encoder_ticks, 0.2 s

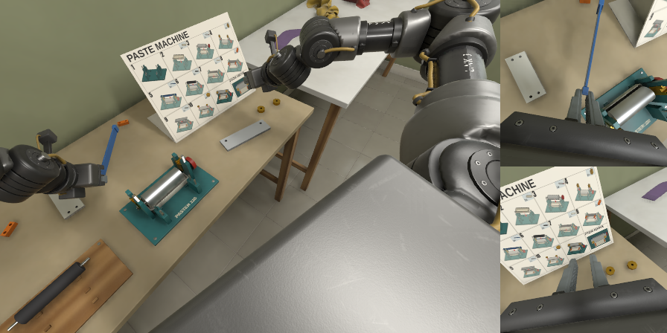R joints 98 68 -108 118 -39 -43 -53, 614 -420 989, 82 -7 -57, -8 -100 0, 24. L joints 106 19 -123 108 -43 -18 -34, 583 90 912, 43 -24 -87, -48 -88 0, 9. Torso joints 708. Base. Camera 109 -43 1394, 47 -34 -81, -59 -80 0
3167,2818,825,3385,1605,1562,1444,24,3259,2261,650,3279,1554,1838,1665,9,708,0,0,2048

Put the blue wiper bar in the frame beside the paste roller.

3167,2818,825,3385,1606,1562,1444,24,3264,2303,649,3302,1599,1874,1527,0,708,0,0,2048
